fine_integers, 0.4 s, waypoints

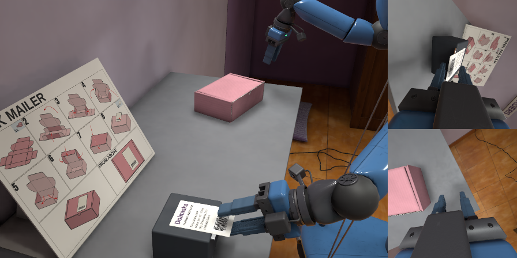R 399 -357 123, 21 -14 -97, -56 -83 0, 36. L 583 499 84, 88 -19 -43, 42 -9 90, 34. Base. Camera 629 1056 575, 3 -88 -47, -100 -4 1
39949,-35717,12253,29096,-8954,3815,3636,58254,49917,8351,16525,13278,8432,3431,0,0,0

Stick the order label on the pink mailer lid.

39941,-35688,12271,29095,-8954,3820,3636,58238,49936,8505,16472,13221,8497,31,-2,12,6
